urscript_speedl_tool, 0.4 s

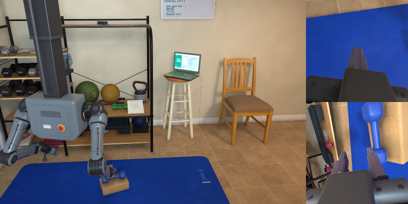R -334 1208 1566, -3 55 84, 20 82 -53, 41. L -840 1170 1735, 20 77 61, 95 0 -30, 0. Base. Camera 1462, 0 37 93, 100 0 0

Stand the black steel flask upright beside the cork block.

speedl(in_tool([-0.001, 0.000, 0.000, 0.00, 0.00, 0.00]), a=5) # right
rq_move(145) # right
speedl(in_tool([0.021, -0.013, -0.011, 0.02, 0.02, -0.01]), a=5) # left
rq_move(253) # left
set_base([0.000, 0.000, 0.000])
